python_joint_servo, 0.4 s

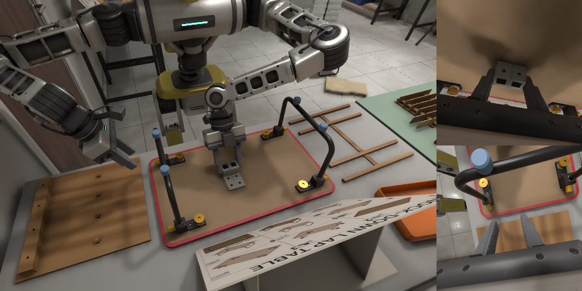R joints 77 75 -79 117 106 -75 -54, 369 -239 139, -3 42 -90, 100 6 0, 40. L joints 90 14 -114 115 -126 78 115, 392 18 43, 44 3 -90, -7 100 0, 50. Torso joints 376. Base. Camera 813 -124 591, -67 17 -72, 27 96 -2
right.servo_j([1.337, 1.304, -1.379, 2.038, 1.855, -1.302, -0.950])
right.gripper.move(0.040)
left.servo_j([1.564, 0.241, -1.986, 2.004, -2.202, 1.361, 2.002])
left.gripper.move(0.050)
torso.move(0.376)
base.move(0.000, 0.000, 0.000)

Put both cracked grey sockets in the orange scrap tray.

right.servo_j([1.339, 1.304, -1.378, 2.038, 1.857, -1.305, -0.948])
left.servo_j([1.734, 0.288, -1.839, 2.083, -1.980, 1.442, 1.931])
left.gripper.move(0.047)
torso.move(0.375)
